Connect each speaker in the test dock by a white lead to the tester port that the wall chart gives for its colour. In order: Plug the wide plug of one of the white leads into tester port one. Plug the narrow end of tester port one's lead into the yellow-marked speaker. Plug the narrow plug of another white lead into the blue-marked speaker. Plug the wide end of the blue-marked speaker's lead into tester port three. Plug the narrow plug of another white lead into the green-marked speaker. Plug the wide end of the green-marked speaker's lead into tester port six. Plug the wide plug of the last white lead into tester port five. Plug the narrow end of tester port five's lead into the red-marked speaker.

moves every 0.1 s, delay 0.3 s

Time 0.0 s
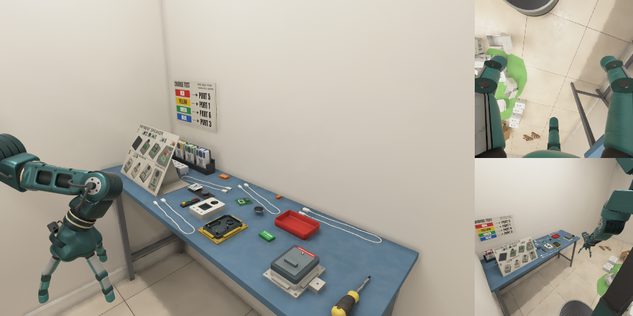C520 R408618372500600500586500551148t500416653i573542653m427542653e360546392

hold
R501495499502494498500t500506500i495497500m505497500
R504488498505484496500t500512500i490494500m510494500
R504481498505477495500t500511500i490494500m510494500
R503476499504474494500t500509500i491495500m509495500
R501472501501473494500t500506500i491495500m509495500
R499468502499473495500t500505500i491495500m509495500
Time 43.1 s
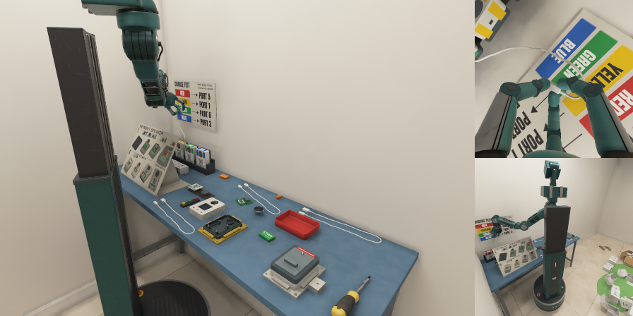C520 R409562649544562565527422556013t500484651i513508653m488507652e404531557

R517524493495508510500
R513514495497504506500
hold
hold
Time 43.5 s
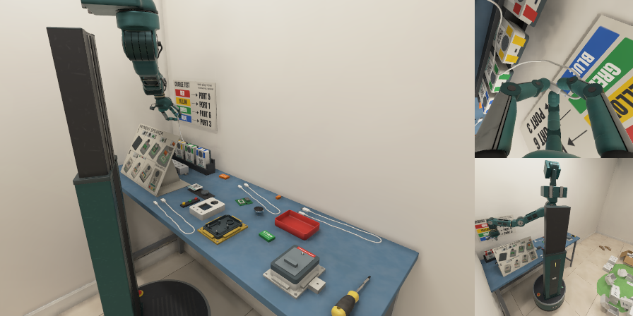C520 R407573647547574547551433554013t500484651i513508653m488507652e401520564

hold
hold
hold
R501501500
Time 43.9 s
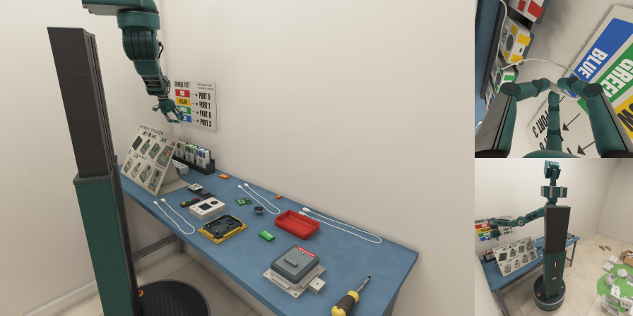C520 R409575646546577545555436554013t500484651i513508653m488507652e404520565

R500505500e499503501
R500512500e499511501
R499520500e500518500
R500526500e500520501
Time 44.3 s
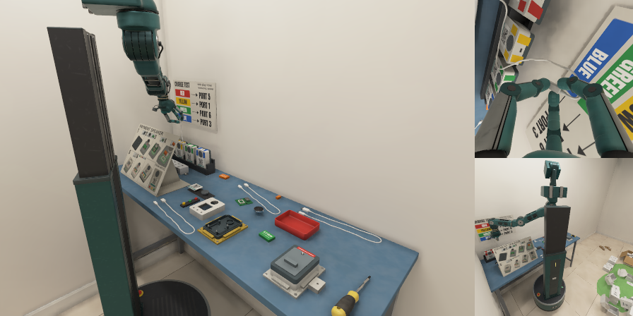C520 R409576646545577545555436554013t500484651i513508653m488507652e404520565

R500523500e500519501
R501519500e500519500
R500517500e500519500
R500519499e500519500
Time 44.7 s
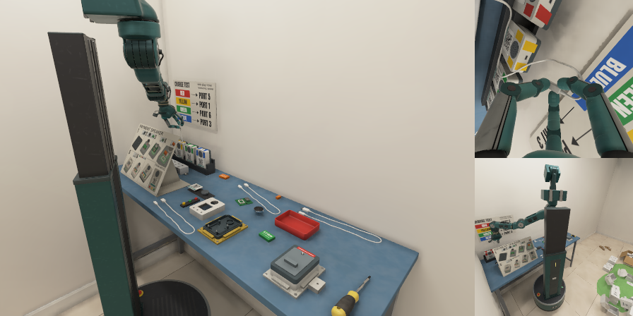C520 R409585646546577545555436554013t500484651i513508653m488507652e404526565

R500517500e500518500
R500517500e500518501
R500515500e500519500
R500509500e500516500
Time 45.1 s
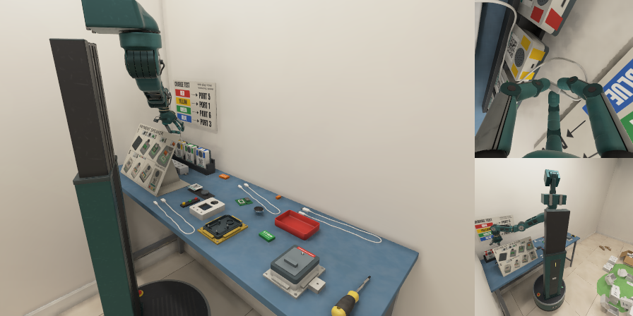C520 R409593646546577545555436554013t500484651i513508653m488507652e404534565

Re500508500
hold
hold
hold
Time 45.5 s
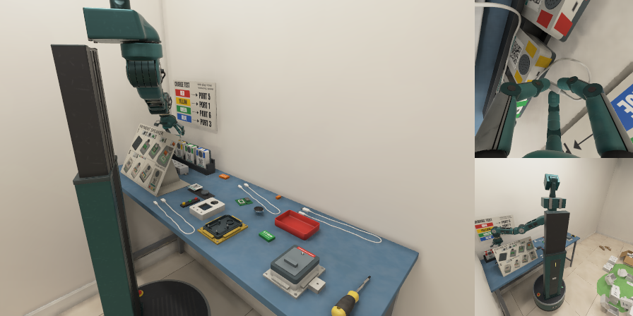C520 R409598646545577545555436554013t500484651i513508653m488507652e404542565

R504491502501500501500
R509483505501499503500
R515487508502499505500
R518497509503499505500
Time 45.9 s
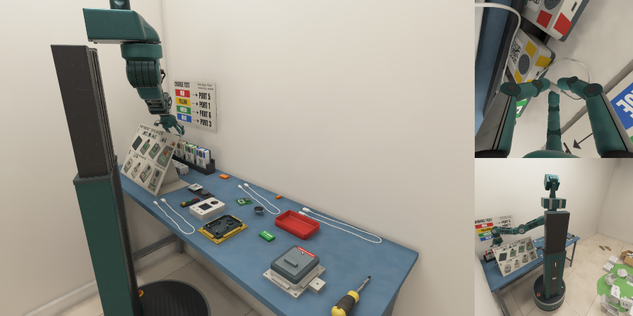C520 R409598646545577545555436554013t500484651i513508653m488507652e404542565

R514510506502499504500
R507518503502499503500
R498519497501499502500
R490514491
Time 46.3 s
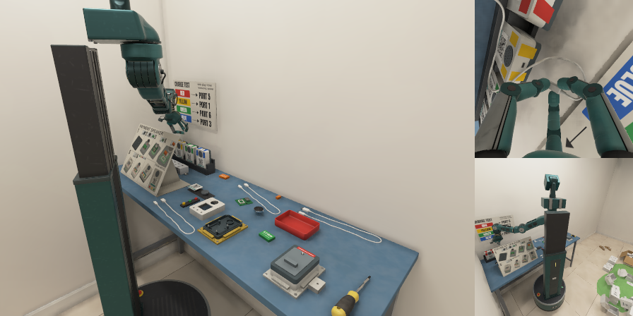C520 R415594650540578549558438552013t500484651i513508653m488507652e409542565

R485506489
R485500489
R490499493
hold
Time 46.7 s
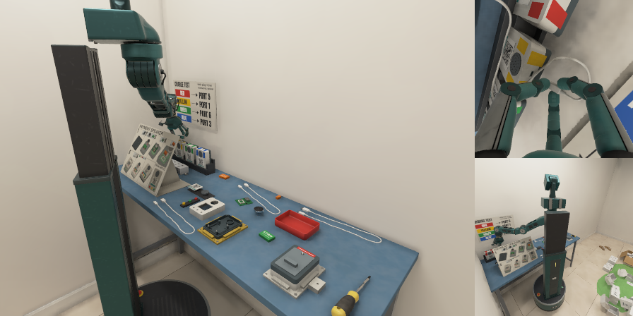C520 R413601648537578550559439552013t500484651i513508653m488507652e410546563

hold
hold
R502484500
R503468500
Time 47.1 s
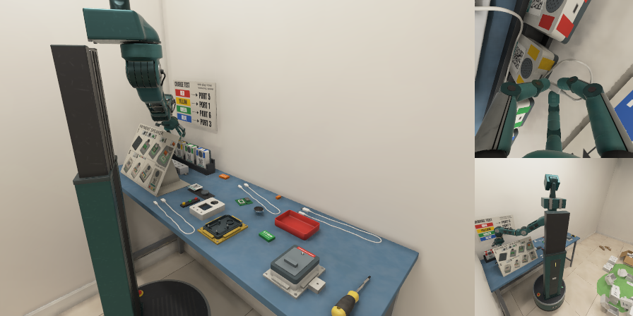C520 R410600646537578550559439552013t500484651i513508653m488507652e408549561

R506461501
R509464501
R514470504
R517481506
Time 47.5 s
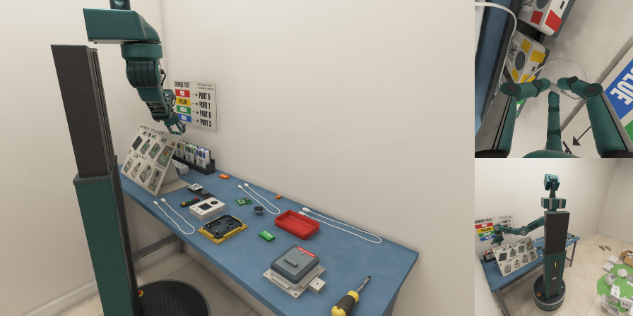C520 R411592646537578550559439552013t500484651i513508653m488507652e408548562

R517500507
R514519506
R508531504
R502536502
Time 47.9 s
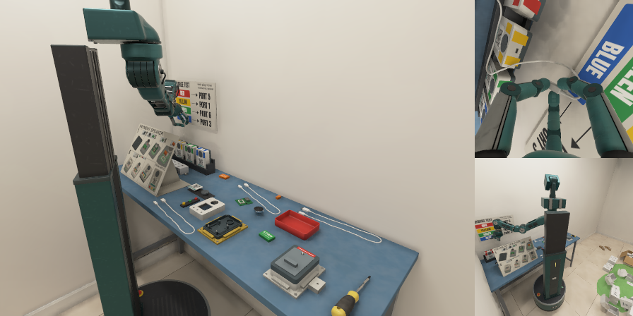C520 R417581648537578550559439552013t500484651i513508653m488507652e411544565

R498536500
R497531500
R498518500
hold
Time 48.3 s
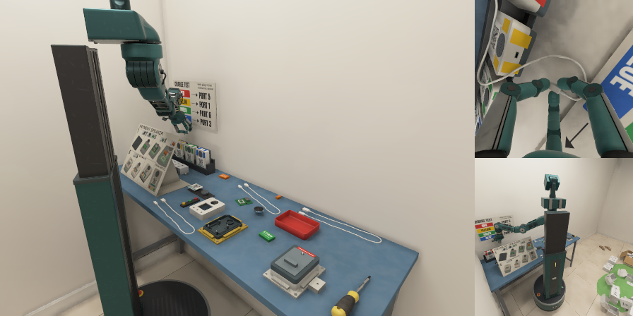C520 R420595649537578549559439552013t500484651i513508653m488507652e413544565

hold
hold
R492500496
R483500493
R478500492
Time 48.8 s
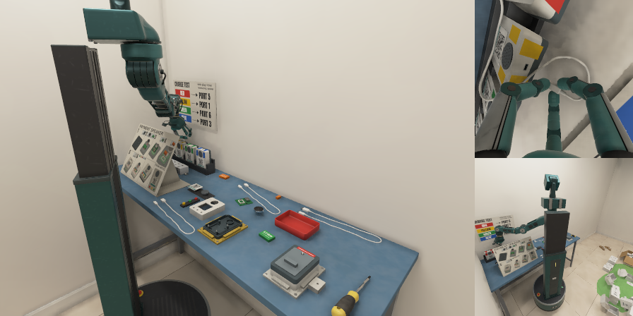C520 R419601649537578550559439552013t500484651i513508653m488507652e412545564

R479500492
R487500495
hold
hold
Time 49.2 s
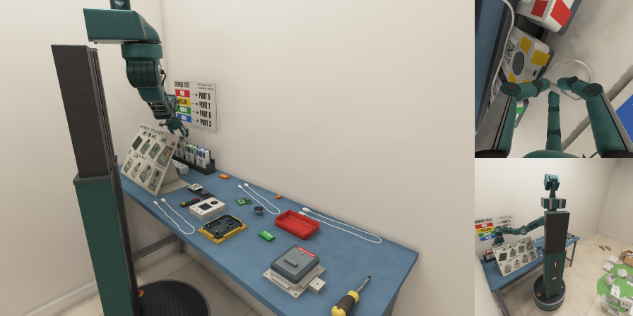C520 R413601647537578550559439552013t500484651i513508653m488507652e409548562

R501500500
hold
R499501500
R498503501
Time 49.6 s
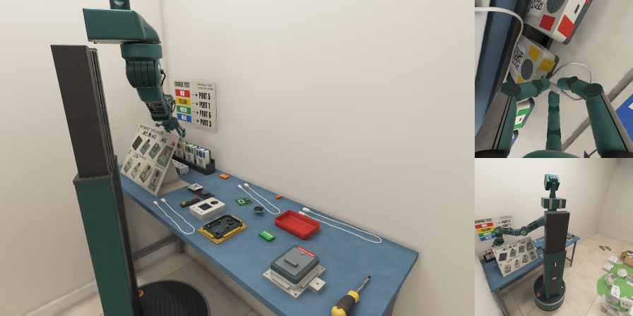C520 R410601646537578550559439552013t500484651i513508653m488507652e408549561

R499504501
R500504500
R502505498
R502504498
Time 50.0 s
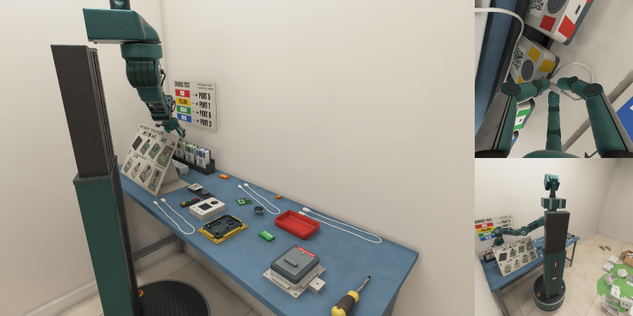C520 R410602646537578550559439552013t500484651i513508653m488507652e408549561

R502503498
R501503499
R499502498i495497498
R498500498
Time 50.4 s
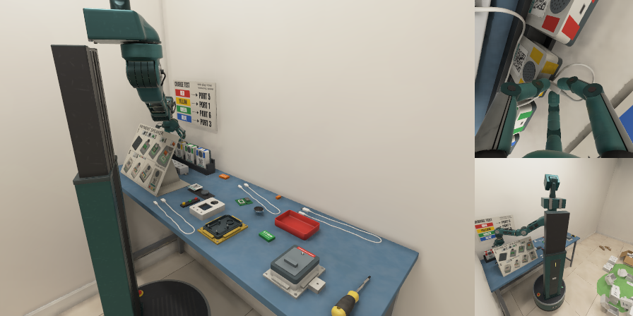C520 R410604646537578550559439552013t500485651i513507653m488507652e408550561

R497500498
R496500497
R495500496
R496500496
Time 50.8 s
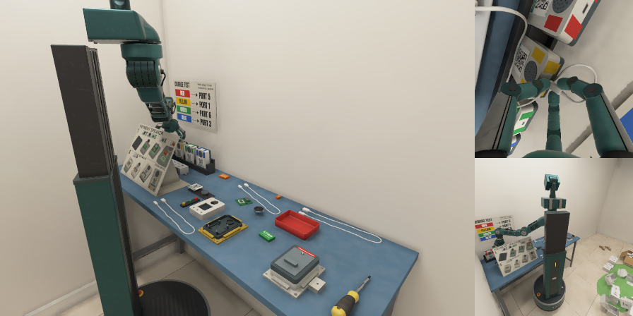C520 R410604645537578550559439552013t500485651i513507653m488507652e408551560

hold
R499501499
hold
hold
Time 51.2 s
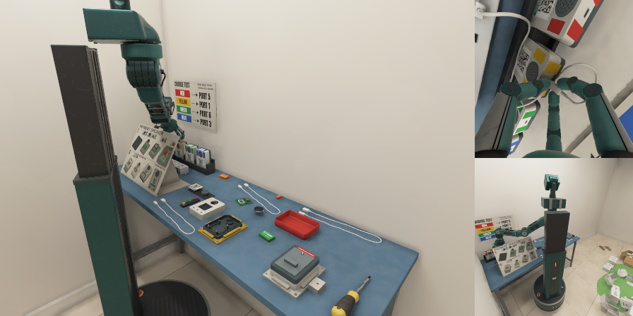C520 R408604644537578550559439552013t500485651i513507653m488507652e407552559

hold
R500500500
hold
hold
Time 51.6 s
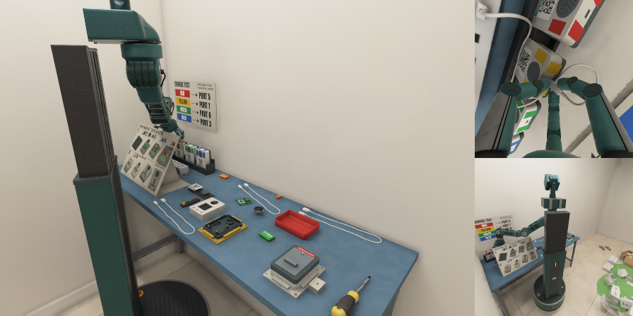C520 R408604644537578550559439552013t500485651i513507653m488507652e407552559

hold
hold
hold
hold
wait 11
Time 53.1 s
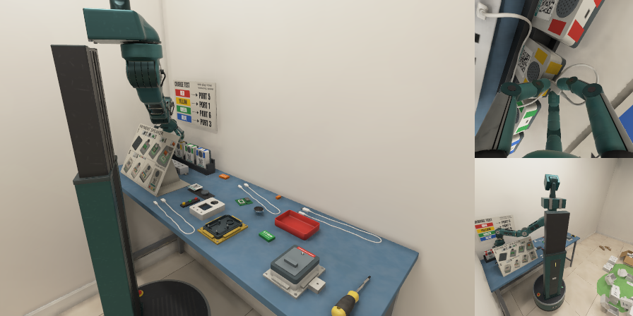C520 R408604644537578550559439552013t500485651i513507653m488507652e407552559

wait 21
R500499501
R501498502
R502497502500499501500
R502497502
Rm505497498
hold
R500500500
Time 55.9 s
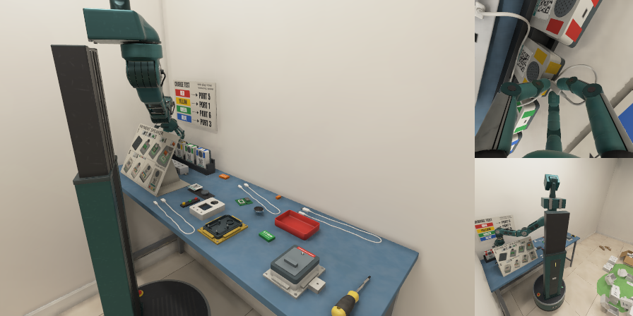C520 R409603644536579550559439553013t500485651i513507653m488507652e407552559

hold
hold
hold
hold
hold
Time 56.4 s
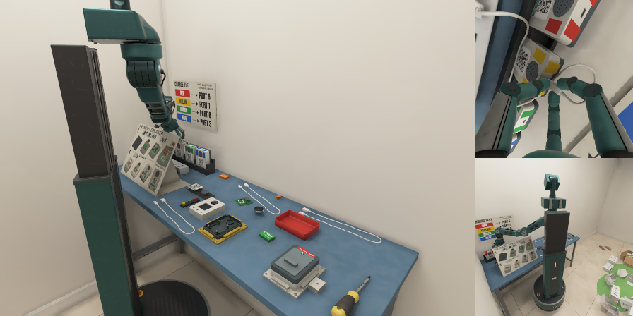C520 R409603645536579550559439553012t500485651i513507653m488507652e408551560

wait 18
R500498501499501499500
R501496502499501498500
R501498502
R501502500499500499500
R501504499
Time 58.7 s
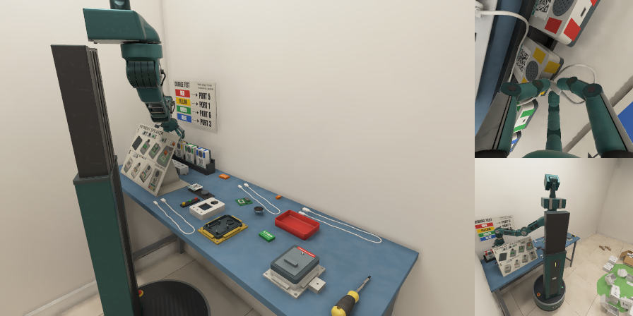C520 R409602645537579549559439553012t500485651i513507653m488507652e407550560

R500504499
R500504499
R500503499
R499502498
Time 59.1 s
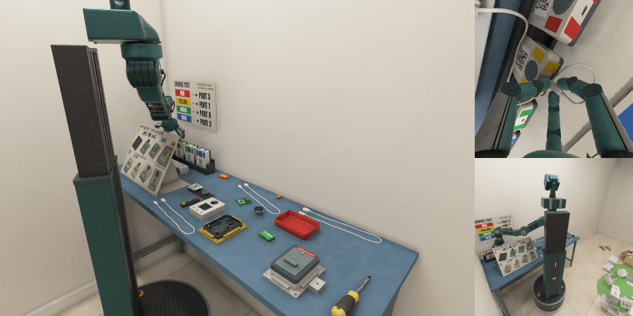C520 R409603645538579548558439554012t500485651i513507653m488507652e407549561

R498501497
R497501497
R497501497
R497501498
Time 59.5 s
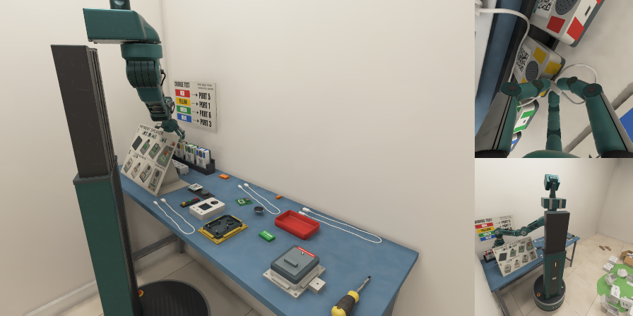C520 R409604644538579548558439553012t500485651i513507653m488507652e407550561

hold
R500501499
hold
hold
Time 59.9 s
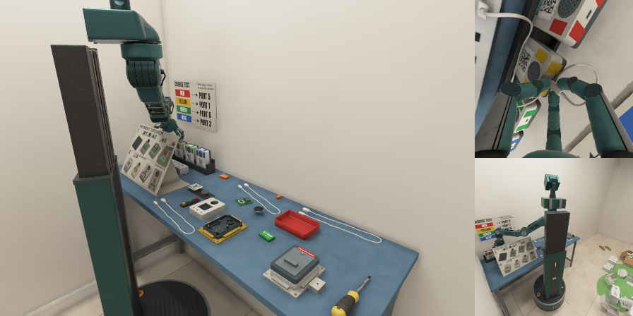C520 R408604644538579549558439553012t500485651i513507653m488507652e406551560

hold
hold
hold
hold
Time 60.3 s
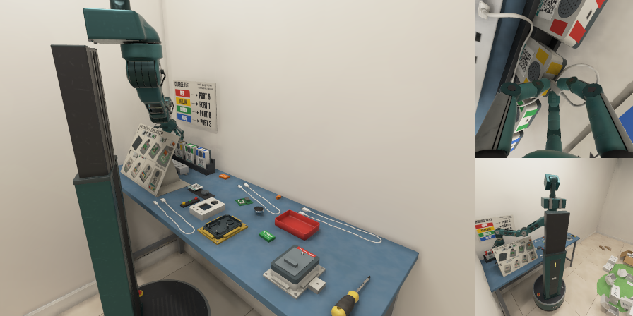C520 R408604643538579549558439553012t500485651i513507653m488507652e406551560

R500501500
hold
hold
hold
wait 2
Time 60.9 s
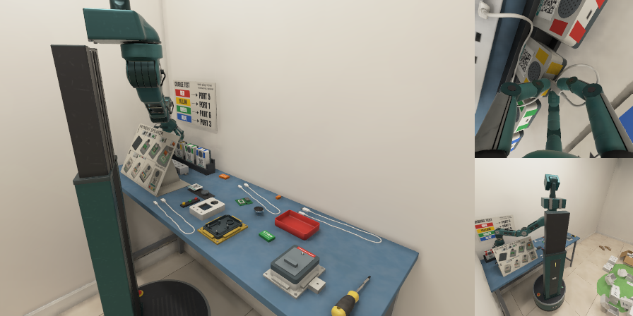C520 R408604643538579548558439553012t500485651i513507653m488507652e406551560

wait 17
Rt500507497i486492492m514492492
Rt500518490i473485480m526485481
Rt500526482i463479466m537479466
Rt500520486i463479466m537479466
R500501500t500510493i463479465m537479465
Rt500507495
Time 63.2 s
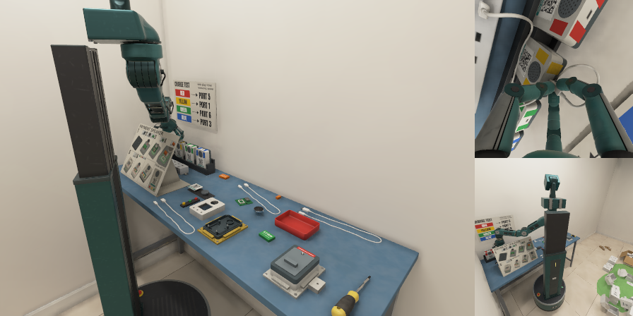C520 R408604643538579548558439553002t500497645i511506652m489506652e406551560

Rm537479465
Rt500507496
hold
hold
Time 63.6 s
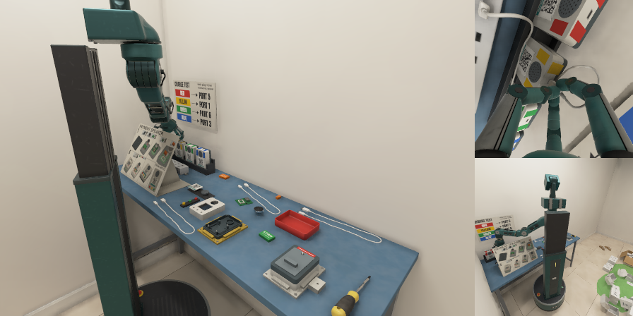C520 R408604643538579548558439553001t500501642i511506651m489506651e406551560

Ri463480465m538479465
R500503500i462480464m538479464
R500505500i462480464m538480464
R499507499t500506496i462480464m538480464
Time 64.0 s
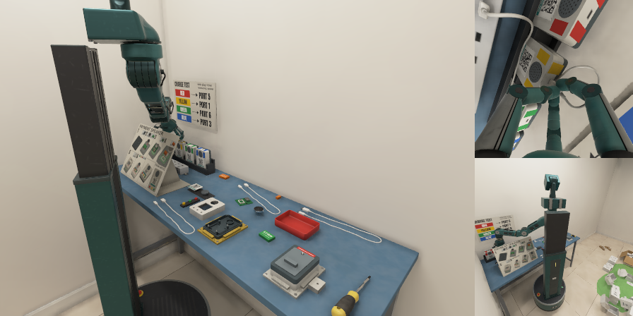C520 R408604643538579548558439553001t500501642i511506652m489506651e406551560

R499509499i462480464m538480464
R499510499i462480464m538480464
R499511499t500505497i462480464m538480464
R499511499i462480464m538480464
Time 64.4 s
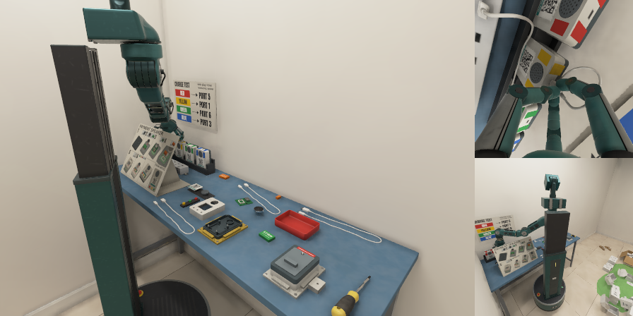C520 R408605643539578549558438553001t500502642i511506651m489506651e406551560

R499509499i462481464m539480464
Ri462481464m538481465
Ri461481464m538481465
R500504500t500504498i461481464m538481465
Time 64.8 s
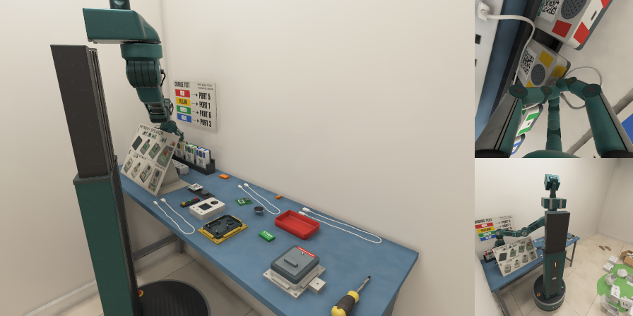C520 R408606643539578549558438553001t500502642i511506651m489506651e406551559

R501499500i461481464m538481465
R501498501i462482465m538481465
R501498501i462482464m539482464
Ri461482464m539482464
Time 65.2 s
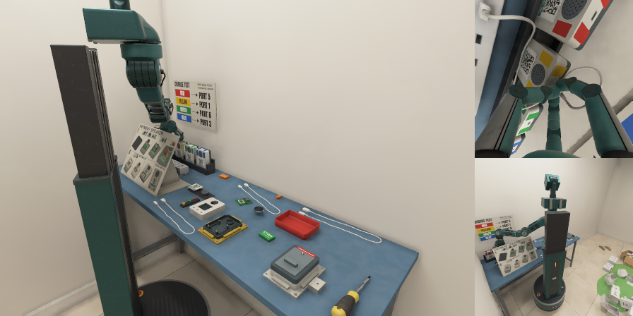C520 R408606643539578549558438553001t500501642i511506651m489506651e406551560

Ri461482464m539482464
Ri461482464m539482464
Ri461482464m539482464
Ri461482464m539482464
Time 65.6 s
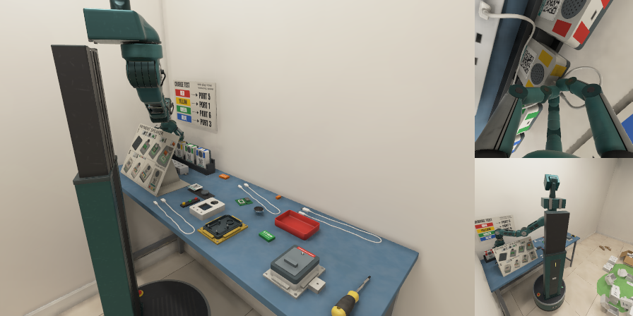C520 R408605643538579548558439554001t500501643i511506651m489506651e406551560

Rt500504498i461482464m539482464
R500498500i461482464m539482464
R500497500i461482464m539482464
Ri461482464m539482464
Rt500503498i461482463m539482463
Ri461482463m539482463
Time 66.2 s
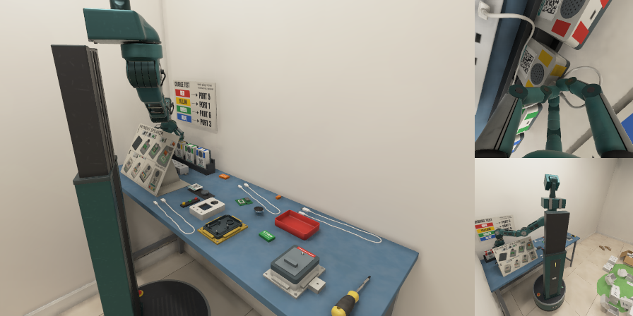C520 R408605644538579548558439554001t500501643i511506651m489506651e406551560

Rt500503499i461482464m539482464
Rt500502500i477490485m523490485
Rt500501500i499500500m501500500
Rt500499500i501500500m499500500
Rt500498500m499500500
Rt500497500i501500499m499500499
hold
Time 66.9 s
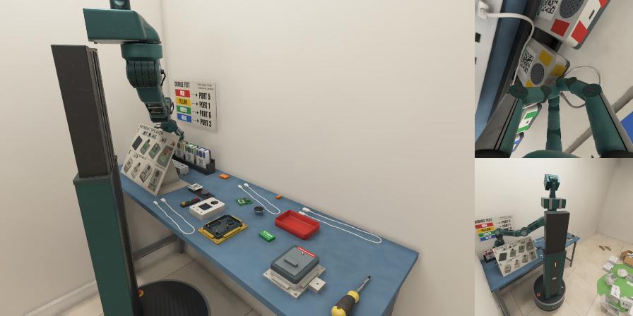C520 R408605644538579548558439554002t500501643i512507652m488507652e406551560

R500500499
Ri500500499m500500499
hold
hold
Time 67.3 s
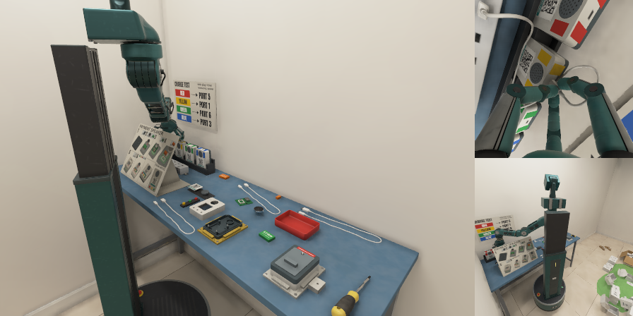C520 R408605644538579548558439553005t500498643i514508652m486508652e406551560

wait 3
R500501499
hold
Ri499499500
hold
hold
R499491498
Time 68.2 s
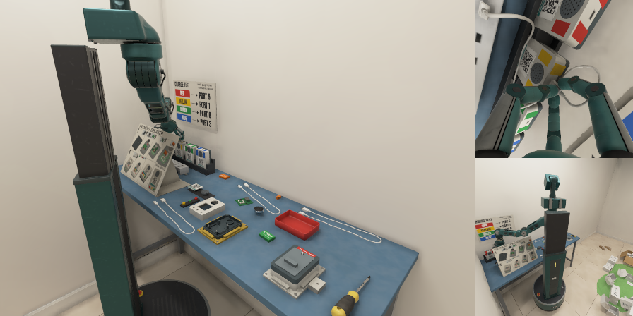C520 R408605643538579548558439553006t500498643i514508652m486508651e406551560

R497482495
R495477493
R494477492t500495504i501500500m499501501
R496485494t500490507i502501501
Rt500488507m498501501
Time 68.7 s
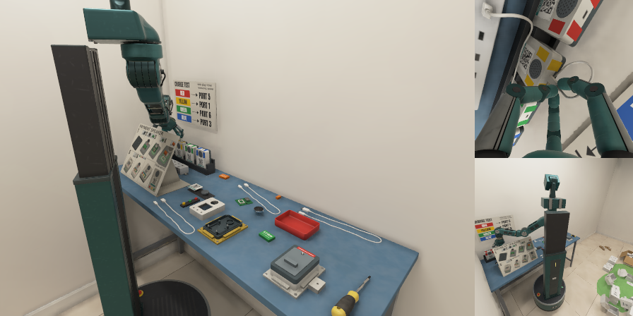C520 R407600642538579548558439554005t500498643i513508652m486508651e406552559

Rt500490505
Rt500493502i501501500
Rt500496501
Rt500498501
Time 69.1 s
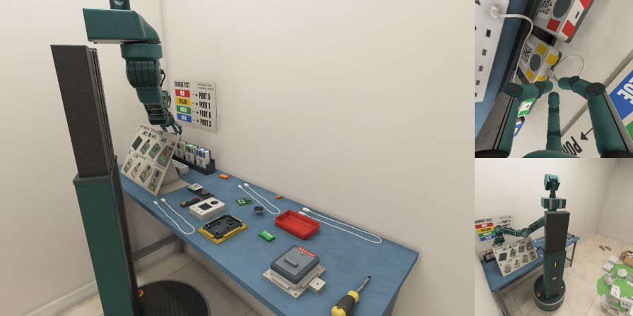C520 R406595640538579548558439554014t500488650i515509652m485509652e405553558

R499498500t500499501
R500492500e500493500
R500484500e500485500
R500477500e500480500
R500475500e500479500
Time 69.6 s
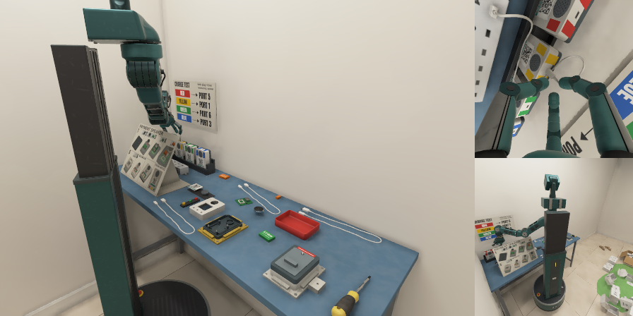C520 R406595640538579548558439553019t500482652i516509652m485509652e405553558

R500478500e500480500
R500481500e500481499
R500481500e500481499
R500481500e500481499
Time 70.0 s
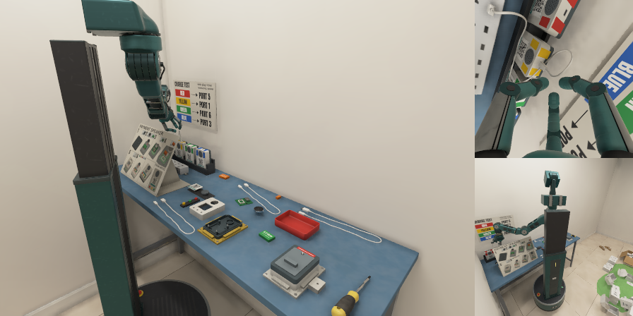C520 R406586640538579548558439553019t500482652i516509652m485509652e405545559

R500482500e500481499
R500483499e500481499
R500487499e500483498
hold
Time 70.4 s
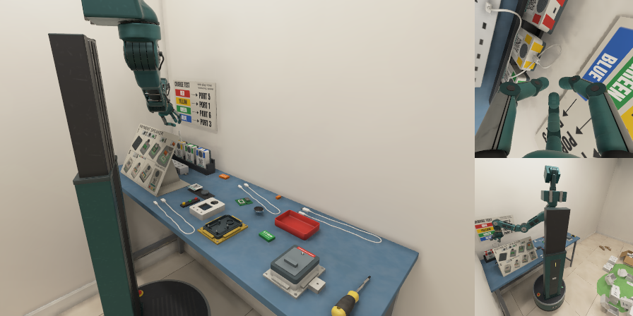C520 R406578640538579548558439553019t500482652i516509652m485509652e405537559

hold
hold
hold
hold
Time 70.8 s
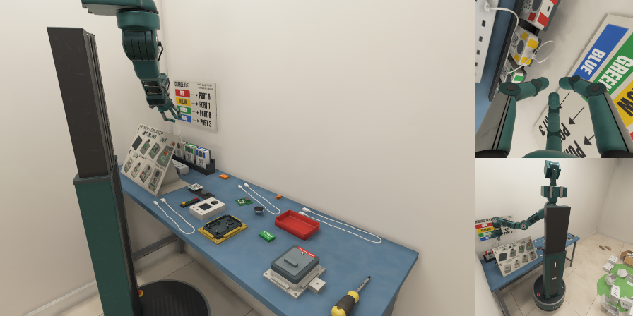C520 R405572640538579548558439553019t500482652i516509652m484509652e405530558

R512506487502505502500t500496500i503502500m497502500
R524512472504511504500
R534515463506515505500
R539514460506517505500
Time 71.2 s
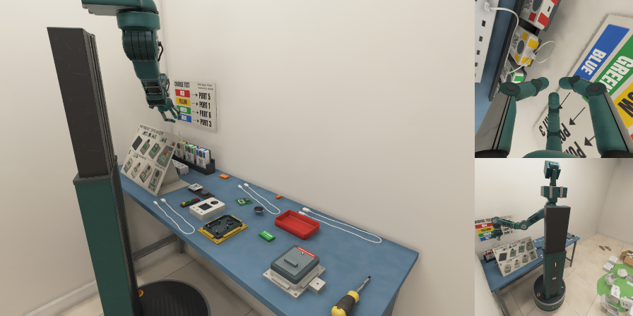C520 R405573640538579548558439554019t500482652i516509652m484509652e405531558

R542512460506518505500
R543510461506519505500
R545507462506520504500
R546505462506520504500
